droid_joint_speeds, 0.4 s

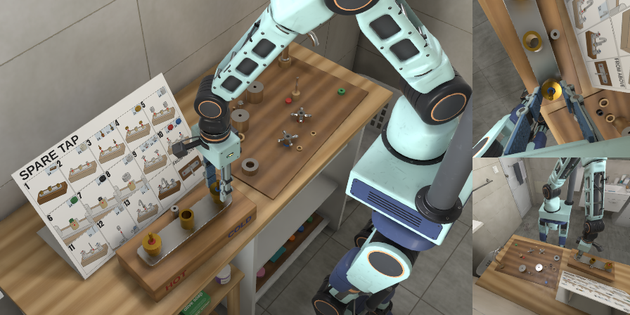R joints -54 33 -15 116 16 33 -50, 357 288 127, 0 0 -100, 98 -22 0, 40. Torso joints 445. Base. Camera -144 858 1126, 40 -51 -76, -79 -61 -1

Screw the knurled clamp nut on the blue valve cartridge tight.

[-0.44, 0.11, -0.55, 0.00, 0.56, 0.11, 1.69, 0.78, 0.001, 0.000, 0.000, 0.000]
